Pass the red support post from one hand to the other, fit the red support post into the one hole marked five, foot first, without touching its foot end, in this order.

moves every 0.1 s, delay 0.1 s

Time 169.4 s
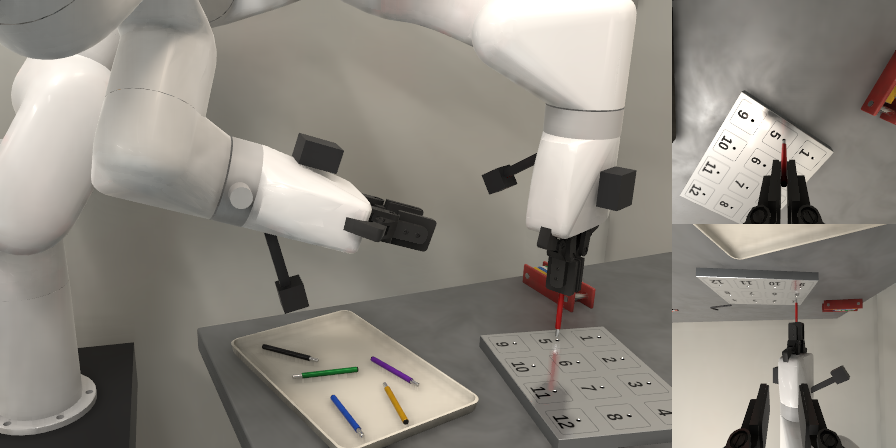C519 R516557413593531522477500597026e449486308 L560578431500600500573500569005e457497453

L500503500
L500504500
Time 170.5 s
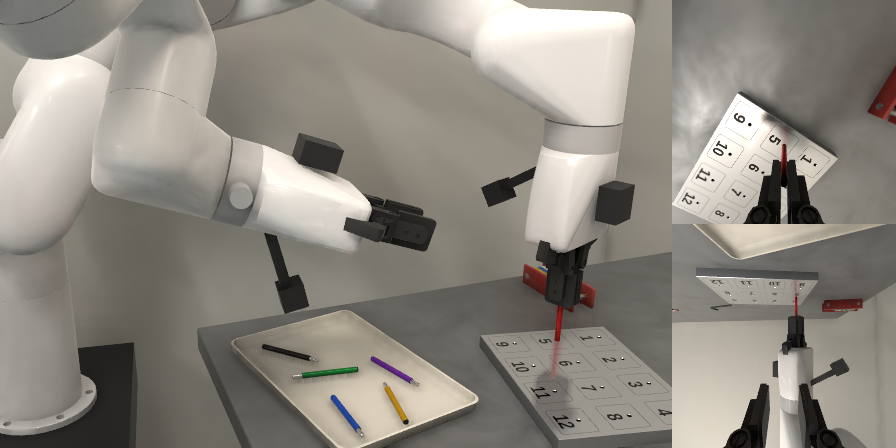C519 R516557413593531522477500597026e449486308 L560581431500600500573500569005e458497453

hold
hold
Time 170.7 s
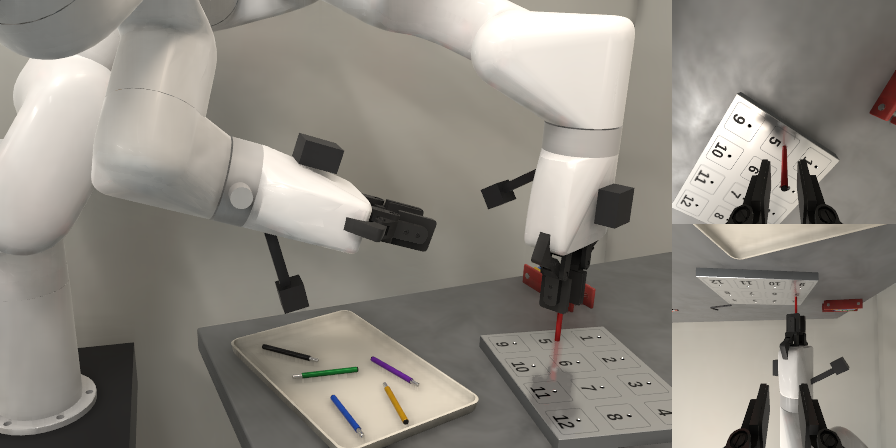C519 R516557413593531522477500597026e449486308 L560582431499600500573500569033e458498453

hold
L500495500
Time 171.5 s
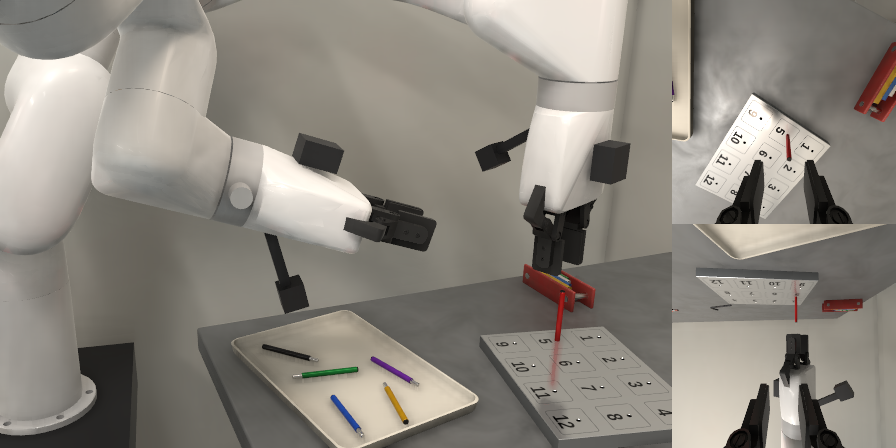C519 R516557413593531522477500597026e449486308 L557569431500600500573500569036e453493451

L481482501
L486491500
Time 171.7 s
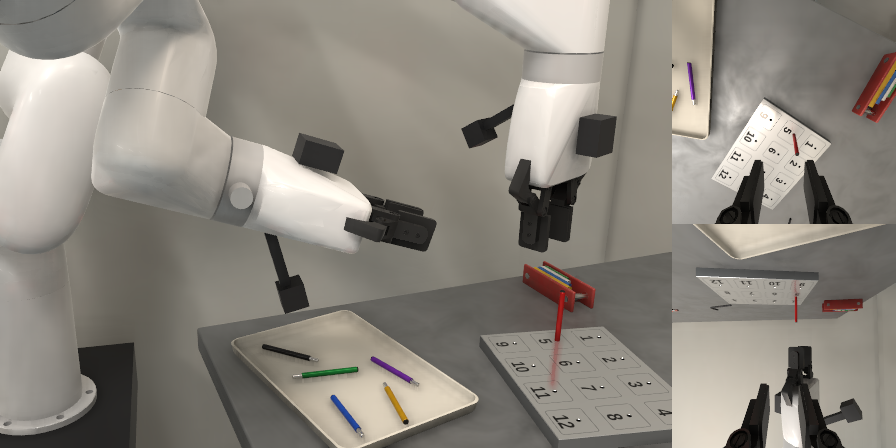C519 R516557413593531522477500597026e449486308 L553563432500600500573500569036e448490451

L493497500
L498499501
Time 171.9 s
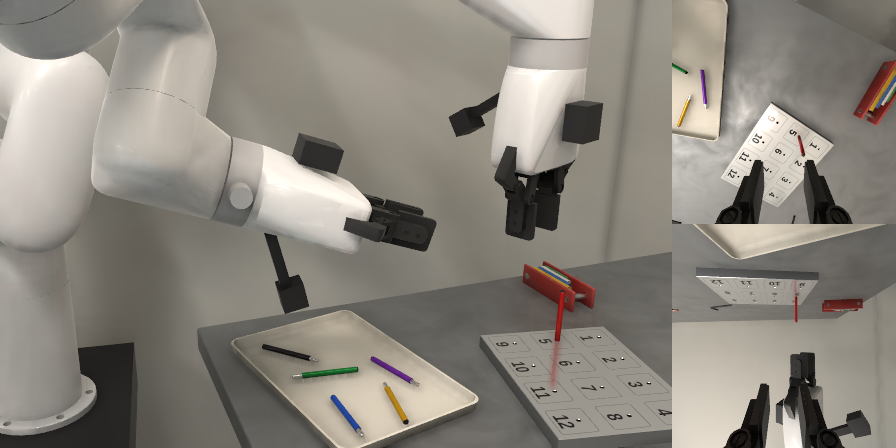C519 R516557413593531522477500597026e449486308 L549561431500600500573500569036e445487449

hold
hold
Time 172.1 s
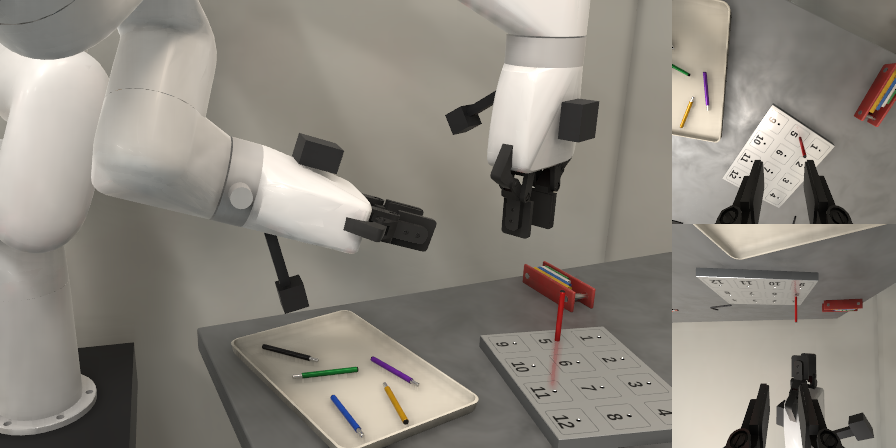C519 R516557413593531522477500597026e449486308 L549560432500600500573500569036e444487449

hold
hold
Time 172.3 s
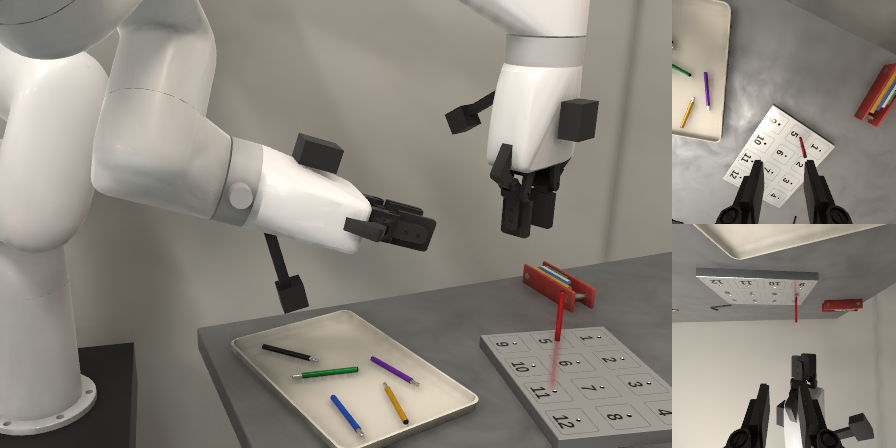C519 R516557413593531522477500597026e449486308 L549560432500600500573500569036e444487449

hold
hold
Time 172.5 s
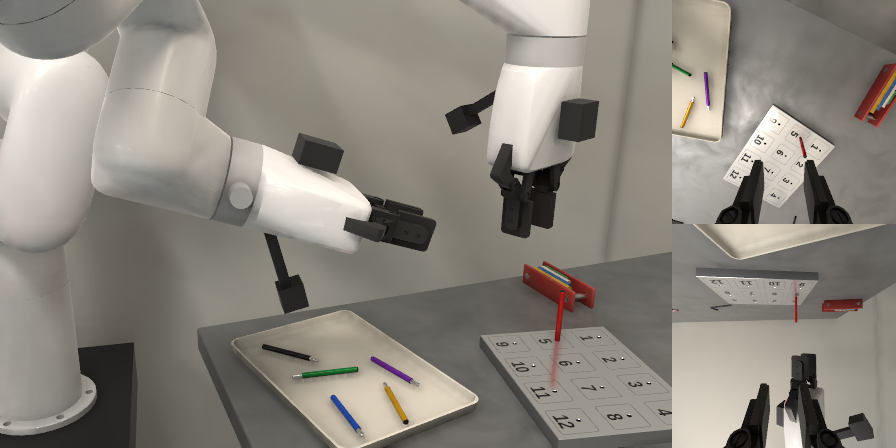C519 R516557413593531522477500597026e449486308 L549560432500600500573500569036e444487449

hold
hold
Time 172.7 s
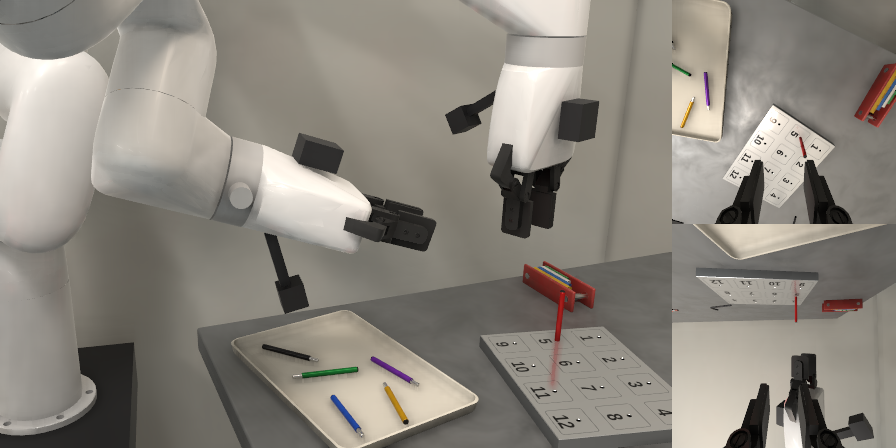C519 R516557413593531522477500597026e449486308 L549560432500600500573500569036e444487449

done
